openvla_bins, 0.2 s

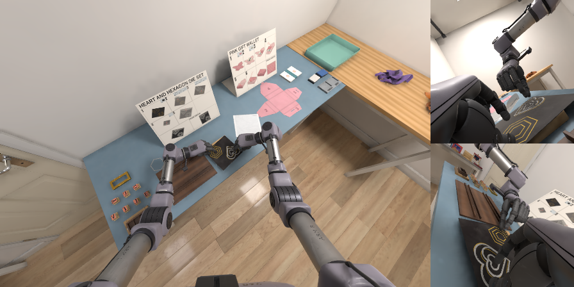R 135 36 850, -28 42 86, -96 -12 -25, 9, tips 15 29 124, 22 64 125, 5 43 74, -11 40 66, -27 37 60. L -24 45 847, 65 12 75, -67 57 48, 9, tips 15 -29 125, 22 -63 126, 5 -43 74, -11 -40 66, -27 -37 59. Base. Head -3 66. Camera 831, 0 -41 -91

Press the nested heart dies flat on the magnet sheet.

121 127 128 127 139 142 27 128 128 128 128 128 128 128 128 128 128 128 128 128 128 128 128 128 128 128 128 128 47 128 129 127 128 128 128 128 128 128 128 128 128 128 128 128 128 128 128 128 128
